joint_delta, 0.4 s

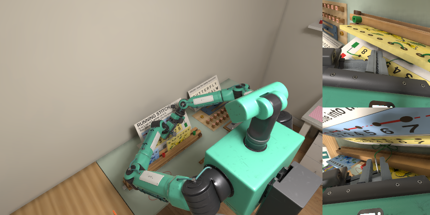R joints 71 35 -95 75 -64 50 -157, 660 -117 141, -1 62 -79, 0 -79 -62, 18. L joints 56 13 -74 74 80 -57 -130, 621 -109 140, 0 -61 -79, -1 79 -61, 3. Torso joints 787. Base. Camera -138 554 1279, 60 -45 -66, -63 -77 -5

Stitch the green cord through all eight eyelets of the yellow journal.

R502499497501496500504482 L500500500500500500500498 B500500500
